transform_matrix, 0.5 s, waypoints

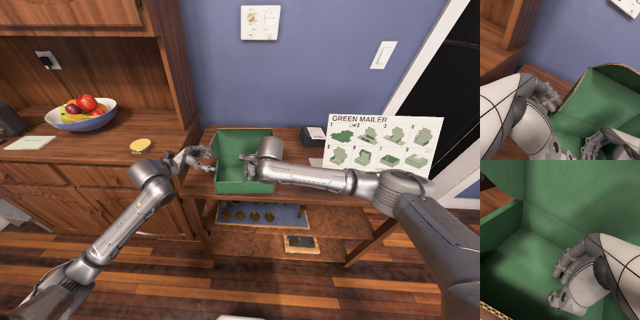R 659 9 822, -16 18 -97, 98 12 -14, 20, tips 15 32 134, 25 70 135, 6 68 135, -12 68 131. L 639 154 933, 28 -86 -44, -95 -31 0, 76, tips 11 -5 134, 24 -99 135, 7 -96 135, -11 -97 131. Base. Camera 160 9 1365, 75 5 -66, 7 -100 0
right matrix: -0.095 0.982 -0.161 0.659 0.975 0.124 0.183 0.009 0.200 -0.140 -0.970 0.822; gripper: 0.020; thumb: 0.015 0.032 0.134; index: 0.025 0.070 0.135; middle: 0.006 0.068 0.135; ring: -0.012 0.068 0.131
left matrix: 0.137 -0.951 0.277 0.639 -0.415 -0.310 -0.856 0.154 0.899 0.003 -0.437 0.933; gripper: 0.076; thumb: 0.011 -0.005 0.134; index: 0.024 -0.099 0.135; middle: 0.007 -0.096 0.135; ring: -0.011 -0.097 0.131
base: 0.000 0.000 0.000

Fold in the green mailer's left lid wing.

right matrix: -0.085 0.978 -0.189 0.656 0.974 0.121 0.191 0.006 0.210 -0.168 -0.963 0.804; gripper: 0.029; index: 0.025 0.069 0.135; middle: 0.007 0.085 0.141; ring: -0.013 0.084 0.135
left matrix: 0.203 -0.885 0.419 0.667 -0.389 -0.465 -0.795 0.102 0.899 -0.001 -0.439 0.936; gripper: 0.074; thumb: 0.012 -0.005 0.134; index: 0.025 -0.093 0.136; middle: 0.006 -0.096 0.136
